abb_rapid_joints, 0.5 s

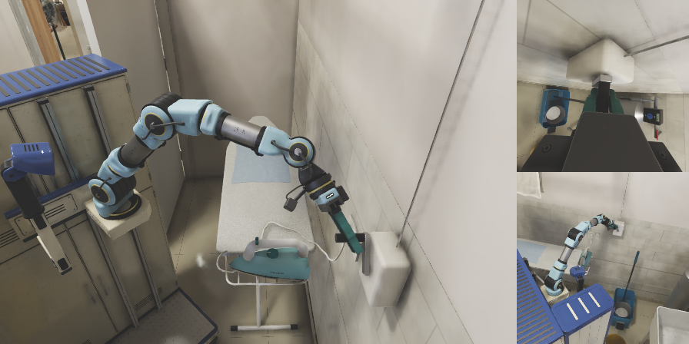R joints 68 37 0 64 -35 39 -15, 373 -903 1275, -9 -76 -64, -52 -52 68, 20. Torso joints 741. Camera -132 -1097 1846, 58 56 -59, 69 -72 -1
MoveAbsJ [68.0,37.0,-0.3,63.5,-35.3,38.6,-14.8], vmax, fine, tool0;
g_MoveTo 19.9;
Set_torso [741.1];

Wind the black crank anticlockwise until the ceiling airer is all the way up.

MoveAbsJ [61.5,40.0,-9.1,76.6,-41.9,25.2,-0.2], vmax, fine, tool0;
g_MoveTo 0.2;
